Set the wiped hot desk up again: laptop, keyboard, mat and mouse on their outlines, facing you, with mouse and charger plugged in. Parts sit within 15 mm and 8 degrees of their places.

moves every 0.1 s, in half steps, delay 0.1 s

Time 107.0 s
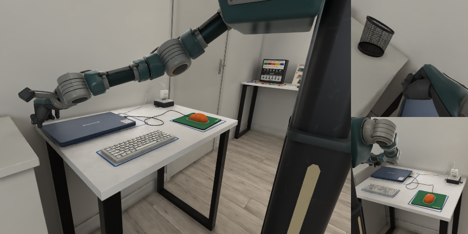C518 R394555387465593510421464550000t532556586i517552626m506545583r490541579l474541579e502495407

Rt496498497i500498499m500500495r500500494l501500494
R502508499t498498497
R507524498i500498500l500500499
R509538497500498500500t498499498
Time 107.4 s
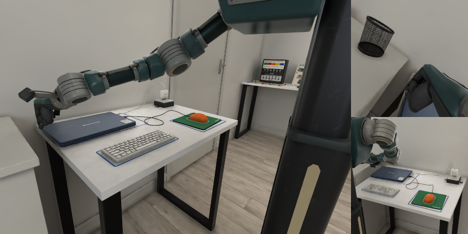C518 R394556388465593510421464550000t523545582i517548624m506544575r490540567l478539560e502495407

R512540501i500500501
R512532508
R514520515
R515510519i500499500
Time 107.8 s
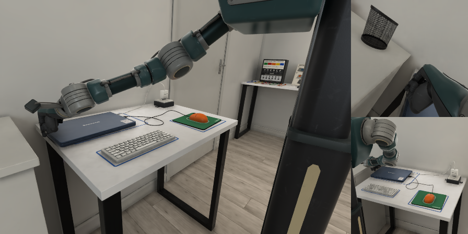C518 R396563388465593510421464550000t521544580i517547624m506544574r490540566l477538560e503498405

R516502523i500498500
R517500528
R520502533500502500500i500499500
R520502533i500501500e511500533
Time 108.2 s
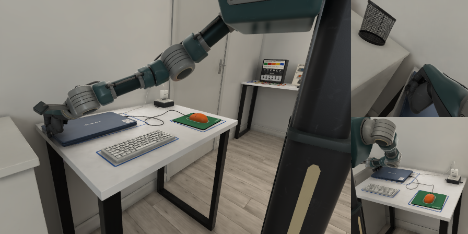C518 R398564392464593510421464549000t521544580i517546624m506544574r490540566l477538560e506499410

R520502531
R518500532i499502501
R518502532
R516500530
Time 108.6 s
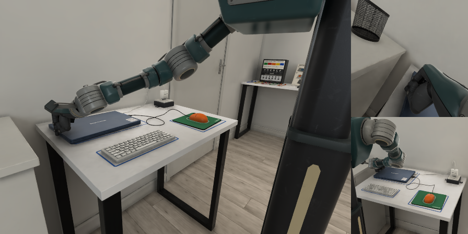C518 R401564397464593509421464549000t521544580i518546624m506544574r490540566l477538560e509500416

R517502528i499503501
R509496517
R499486504
R496462493i499502501
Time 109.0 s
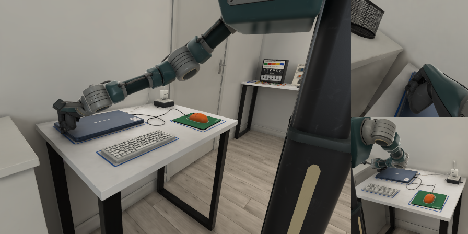C518 R403564400464593509421464550000t521544580i517548624m506544574r490540566l477538560e510500419

R501434490e495480526
R525418486i499500500e507480546
R553418482i500499500e523488555
R571426477e533496551
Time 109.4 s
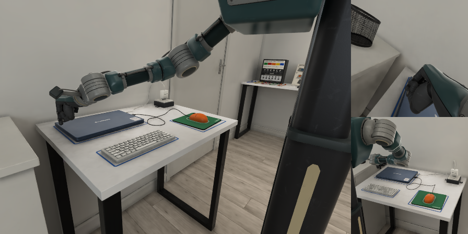C518 R404553399464593510421464550000t521544580i517548625m506544574r490540566l477538560e511497424

R571432477e529496544
R558446480
R540462485
R522480490
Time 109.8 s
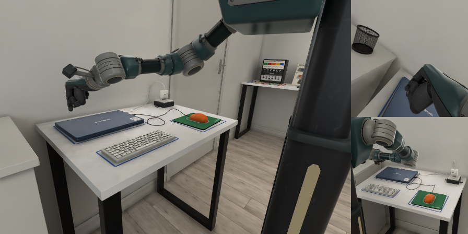C518 R418539394464593510421464550000t521544580i517547624m506544574r490540566l477538560e517496433

hold
R503498497
hold
hold
hold
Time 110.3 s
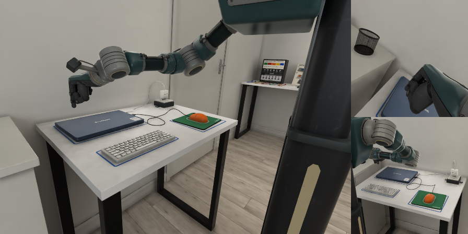C518 R420537393464593510421464550000t521544580i517547624m506544574r490540566l477538560e518496434

hold
R499500498
R499500496
R499500496
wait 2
Ri500501500
Rt499500508i499509503m500500504r500500501
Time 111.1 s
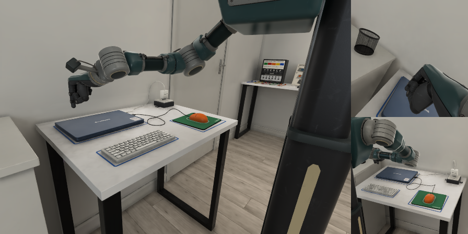C518 R420537393464593510421464550000t521544580i517547624m506544574r490540566l477538560e518496433

Rt498491530i499528505m499502521r500499513l501499505
Rt495467542i500540503m498522541r499507537l501501526
Rt495449533i503545498m498555544r497544553l497525546
Rt496455514i504530496m499552528r498561541l492559538
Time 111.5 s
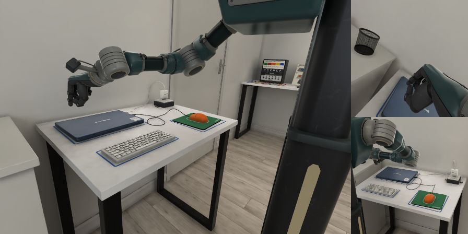C518 R420537393464593510421464550026t518526618i517580629m505554608r489541594l479537578e518496433

Rt498473500i502519496m500535508r499552516l493557517
Rt500489498i502508498m500517500l498537496
Rr500513498l501516493
hold
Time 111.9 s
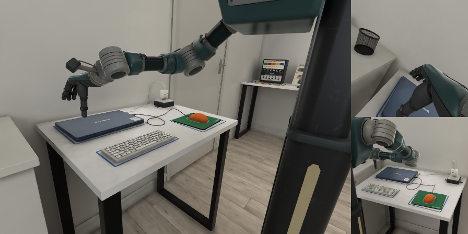C518 R420537393464593510421464550096t515489623i520604625m504603626r488600623l471596607e518496433

Rt500499500i501501500
Rr500501499
hold
hold
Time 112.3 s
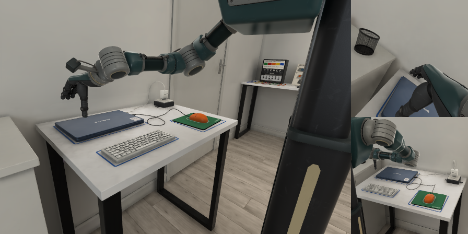C518 R420537393464593510421464550096t515487623i521605624m504606626r488607622l472604602e518496433

hold
hold
hold
hold
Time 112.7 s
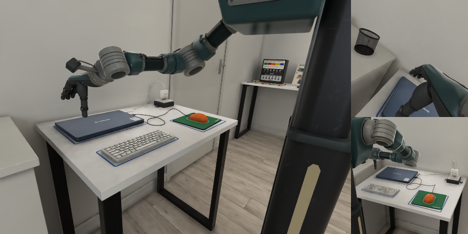C518 R420537393464593510421464550096t515487623i521605625m504606626r488607621l472604602e518496434

hold
hold
hold
